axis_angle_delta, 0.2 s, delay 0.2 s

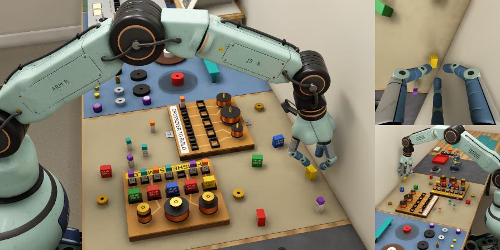R 651 -132 63, 20 0 -98, 96 -19 19, 28, tips 0 -22 146, 19 11 146, -19 11 147. Base. Camera 224 -832 809, 14 77 -63, 98 -21 -5

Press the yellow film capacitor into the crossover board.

position: -0.1 0.0 -0.6; rotation: -0.05 -0.01 -1.00 1.0; gripper: 2.8; thumb: 0.0 0.0 0.0; index: -0.1 0.1 0.1; middle: 0.0 0.0 -0.1
